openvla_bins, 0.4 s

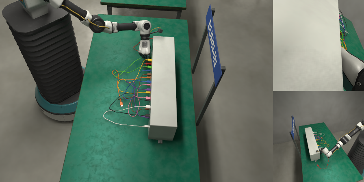R 83 -219 1753, 15 59 80, -13 81 -57, 0, tips 15 36 105, 19 53 108, 7 45 63, -10 44 56, -22 42 51. Base. Camera 1344, 3 -57 -82

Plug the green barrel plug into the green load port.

129 129 129 126 142 118 0 128 128 128 128 128 128 128 128 128 128 128 128 128 128 128 128 128 128
